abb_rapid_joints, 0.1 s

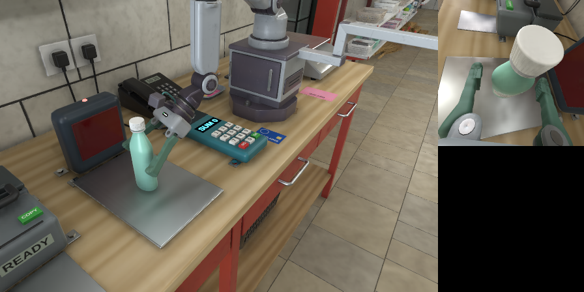R joints -7 63 113 -157 50 -2, 530 -4 81, 77 -21 -61, -26 -96 1, 100. Camera 844 437 466, -66 -49 -57, -60 80 1
MoveAbsJ [-6.7,63.4,113.4,-156.7,49.7,-2.1], vmax, fine, tool0;
g_MoveTo 100.0;

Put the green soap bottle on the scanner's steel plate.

MoveAbsJ [-7.9,60.6,118.8,-156.3,52.1,-0.9], vmax, fine, tool0;
